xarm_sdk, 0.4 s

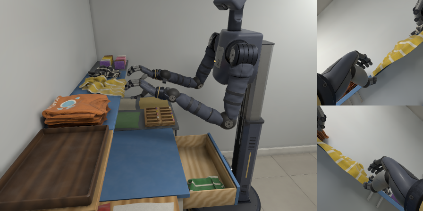R 628 -87 1162, 89 17 -43, 39 21 90, 40, tips 15 19 125, 21 74 125, 4 75 125, -13 75 121, -28 77 109. L 611 167 1160, 90 -4 -43, -42 16 -89, 40, tips 15 -19 124, 21 -74 125, 4 -75 125, -13 -75 122, -27 -77 109. Base. Camera 468 1232 1556, 0 -91 -41, -100 1 -2
right.set_servo_cartesian([628.2, -87.4, 1162.0, 115.4, 6.7, 104.2])
right.set_gripper_position(353)
right.move_thumb(15.1, 19.5, 124.7)
right.move_index(21.2, 74.2, 125.4)
right.move_middle(4.0, 74.6, 125.1)
right.move_ring(-12.7, 75.2, 121.4)
right.move_little(-27.6, 77.0, 109.1)
left.set_servo_cartesian([610.8, 167.2, 1160.0, -115.8, 7.2, -95.9])
left.set_gripper_position(356)
left.move_thumb(15.4, -19.2, 124.1)
left.move_index(21.0, -74.3, 125.2)
left.move_middle(4.3, -74.5, 125.0)
left.move_ring(-12.7, -75.0, 121.8)
left.move_little(-27.5, -76.6, 109.4)
base.move(0.0, 0.0, 0.0)

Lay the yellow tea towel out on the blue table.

right.set_servo_cartesian([640.7, -86.5, 1149.0, 108.5, -0.2, 100.0])
right.set_gripper_position(355)
right.move_thumb(15.2, 19.2, 124.8)
right.move_index(21.2, 74.1, 125.5)
right.move_middle(4.0, 74.6, 124.7)
right.move_ring(-12.7, 75.3, 121.3)
right.move_little(-27.7, 77.0, 109.1)
left.set_servo_cartesian([623.4, 168.0, 1148.7, -108.8, 0.1, -92.0])
left.set_gripper_position(357)
left.move_thumb(15.5, -19.1, 124.1)
left.move_middle(4.3, -74.2, 125.0)
left.move_ring(-12.7, -74.5, 121.8)
left.move_little(-27.4, -76.8, 109.4)
